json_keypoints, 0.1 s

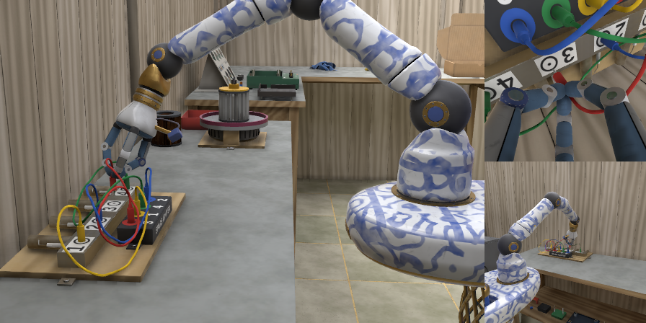R 698 9 107, 36 36 -86, 61 61 51, 1, tips 0 -8 144, 8 3 144, -8 3 145. Base. Camera 353 1152 441, 7 -96 -26, -100 -8 0
{"arm": {"points": [655.2, -34.0, 210.3, 692.1, 2.5, 101.7, 704.8, 15.2, 112.2], "thumb": [0.0, -7.7, 143.6], "index": [8.5, 2.6, 144.1], "middle": [-8.2, 2.9, 144.6]}, "base": [0.0, 0.0, 0.000]}

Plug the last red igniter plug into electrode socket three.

{"arm": {"points": [654.8, -33.8, 209.1, 691.9, 3.0, 100.6, 704.1, 15.2, 110.8], "thumb": [0.0, -4.3, 141.8], "index": [-0.4, -0.9, 139.1], "middle": [0.8, -0.5, 139.6]}}
